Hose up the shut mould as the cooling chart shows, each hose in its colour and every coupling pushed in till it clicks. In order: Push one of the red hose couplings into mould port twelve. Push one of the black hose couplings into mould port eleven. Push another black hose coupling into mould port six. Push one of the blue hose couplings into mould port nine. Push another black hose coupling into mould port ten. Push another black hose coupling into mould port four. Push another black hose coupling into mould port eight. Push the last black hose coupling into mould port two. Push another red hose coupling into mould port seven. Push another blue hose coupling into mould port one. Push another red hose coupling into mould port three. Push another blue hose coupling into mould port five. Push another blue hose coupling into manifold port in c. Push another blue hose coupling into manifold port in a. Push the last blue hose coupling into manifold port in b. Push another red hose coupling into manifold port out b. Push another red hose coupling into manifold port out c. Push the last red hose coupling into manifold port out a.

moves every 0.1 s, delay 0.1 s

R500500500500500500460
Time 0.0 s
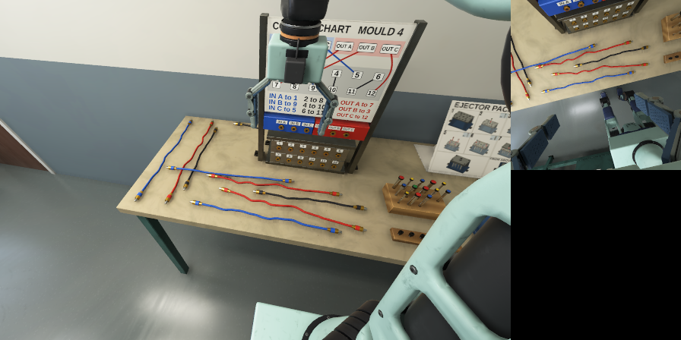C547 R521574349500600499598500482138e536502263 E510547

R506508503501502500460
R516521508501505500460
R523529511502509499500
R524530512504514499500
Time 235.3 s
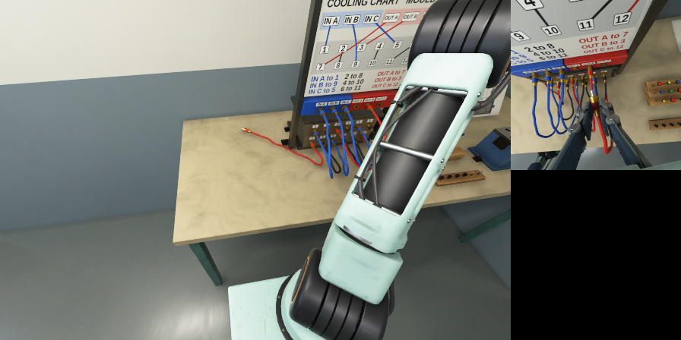C550 R622590399491594533596500527015e563525316 E491550

R512548520501508500500e505520518
R508546522501506500500
R505540526
R501529526500502499500
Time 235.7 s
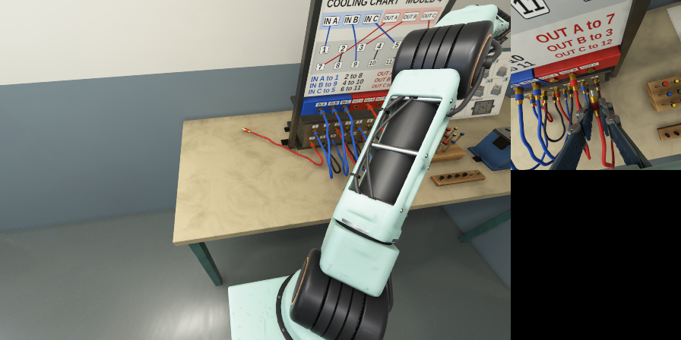C550 R626610409494594534599501517015e566535325 E491550

R498519521
R498509511501500500500
hold
R501499500
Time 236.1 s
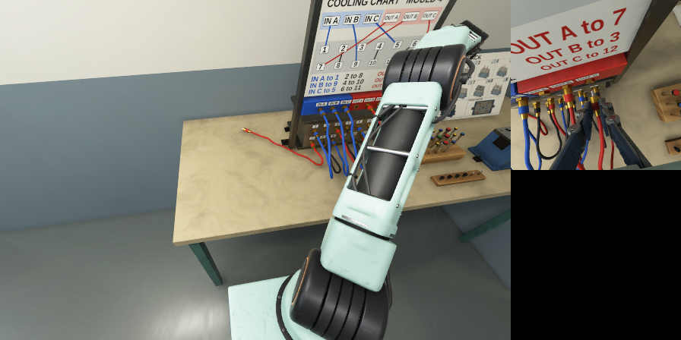C550 R626617416494594534599500516015e568543330 E491550

hold
hold
hold
R499499503
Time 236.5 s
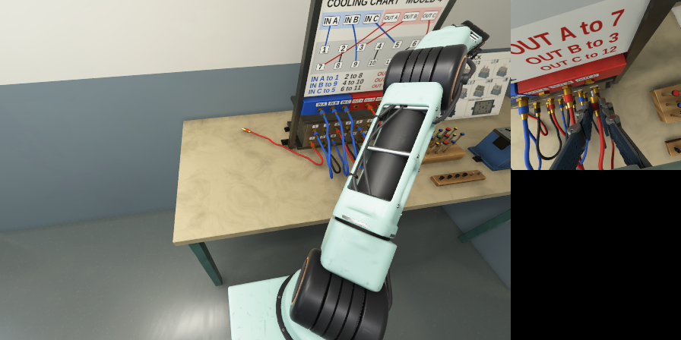C550 R626617417494594535599500516015e568543330 E491550

R498499507
R498500509
R498500509501500500500
R498500510
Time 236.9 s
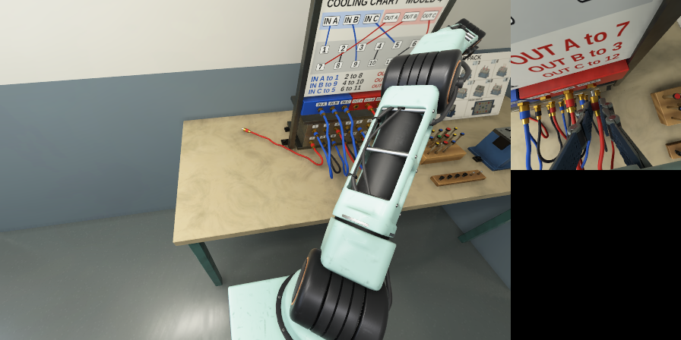C550 R625617419494594535599500516015e569545331 E491550

R497499512502499500500
R495500514503499500500
R494500518
R493500520503500499500
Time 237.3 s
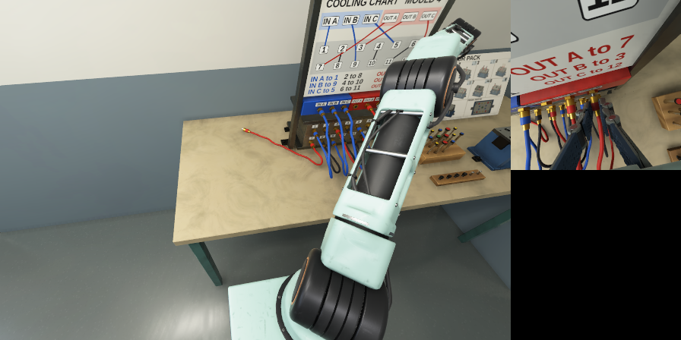C550 R625616423494593536599500516015e570548333 E491550

R492500523505499500500
R491500524
R492500524505499500500
hold
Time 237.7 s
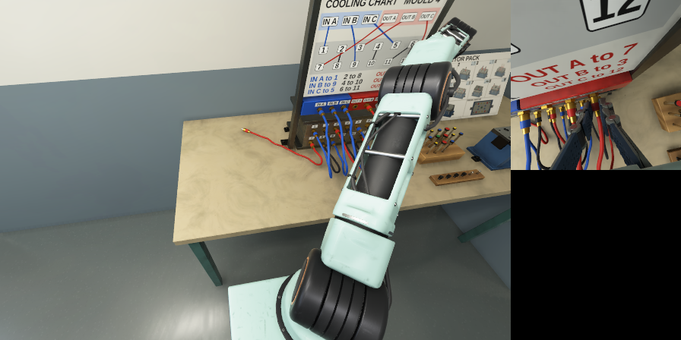C550 R624616425495593535599499516015e570551335 E491550

R492500520
R494500514504499501500
R497500508502500501500
R499500502501500501500
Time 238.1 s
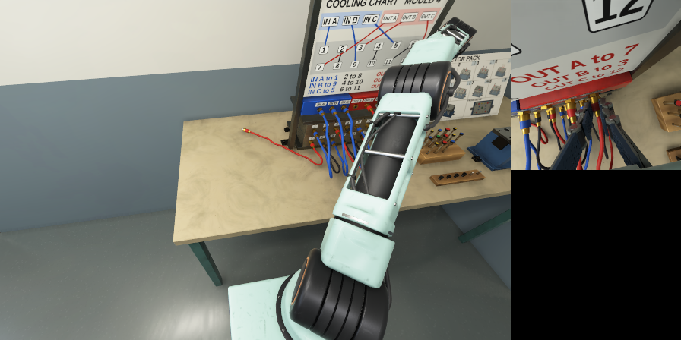C550 R625616425495594535599499516015e570551334 E491550

R500500498500500501500
R500500497
hold
hold
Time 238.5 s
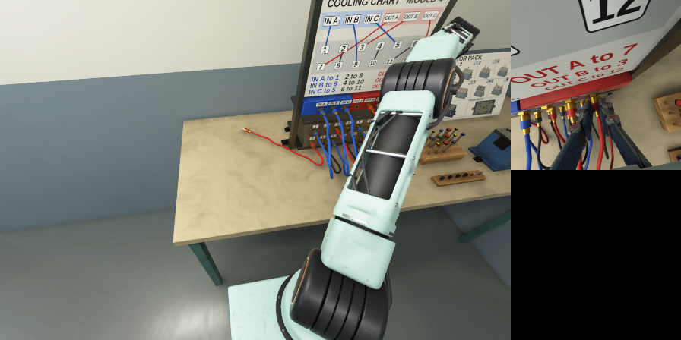C550 R625617423495593535599500516015e570549332 E491550

R500499499500500500500
hold
hold
hold
R500499500
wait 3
